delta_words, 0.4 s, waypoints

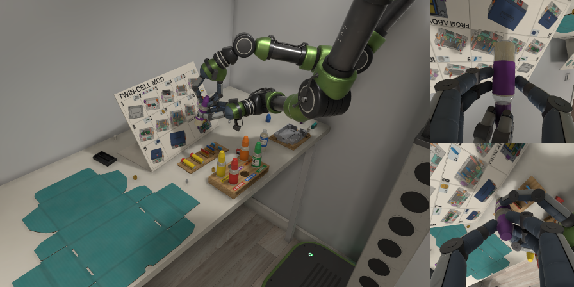R -22 497 992, -25 97 1, 97 25 9, 11, tips 0 -13 144, 12 13 145, -12 17 146. L -26 545 994, -94 23 24, -27 -8 -96, 28, tips 0 25 146, 12 -20 146, -12 -20 146. Base. Camera 1545, 2 57 82, 100 -3 0

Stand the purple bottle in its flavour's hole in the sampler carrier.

R up 1 cw 1 close 11t500509497i500494498m500486495 L right 80 up 20 near 20 tipaway 0 open 21t500509500i500488500m500488500 B500499500
